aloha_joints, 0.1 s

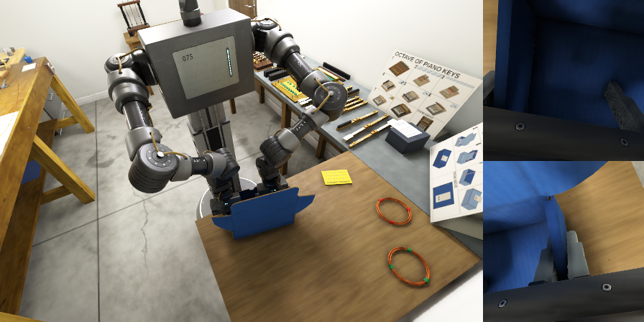R joints 78 7 -125 105 -72 -51 27, 479 -136 852, 52 -11 -85, -20 -98 1, 10. L joints 72 9 -111 94 -62 -37 -24, 486 51 839, 31 -6 -95, -27 -96 -3, 110. Torso joints 840. Base. Camera 887 -210 1632, -64 24 -73, 44 89 -10
[1.264, 0.149, -1.932, 1.641, -1.077, -0.639, -0.419, 1.00, 1.354, 0.119, -2.190, 1.839, -1.260, -0.884, 0.475, 0.09, 0.840, 0.000, 0.000, 0.000]

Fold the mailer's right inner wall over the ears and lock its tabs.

[1.253, 0.123, -1.950, 1.595, -1.093, -0.637, -0.426, 1.00, 1.338, 0.121, -2.195, 1.803, -1.205, -0.895, 0.411, 0.08, 0.839, 0.000, 0.000, 0.000]
